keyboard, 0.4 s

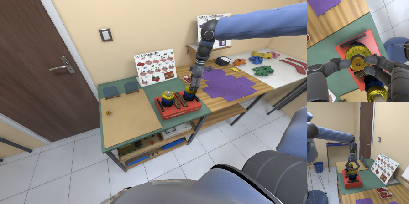R 284 497 620, -1 100 0, -17 0 -99, 32, tips 0 -28 158, 15 26 160, -15 26 160. Head -12 47. Camera 1453, 0 73 68, 100 0 0

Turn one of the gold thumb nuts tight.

> r1 q41 l1 x1
